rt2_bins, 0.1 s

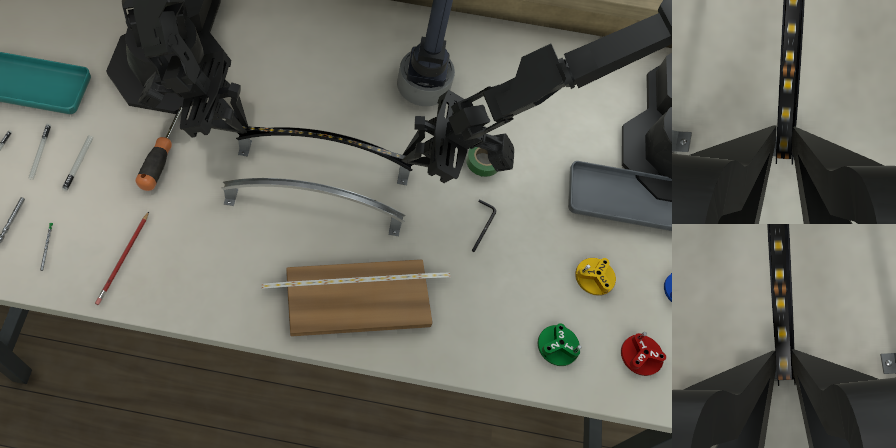R 204 -296 63, 0 51 -86, 100 1 0, 10. L 206 -6 66, 0 -51 -86, -100 0 0, 10. Camera 891 -58 1098, -46 -4 -89, -18 98 5

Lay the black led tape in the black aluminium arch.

0 128 128 127 128 128 128 218 128 128 127 128 128 128 219
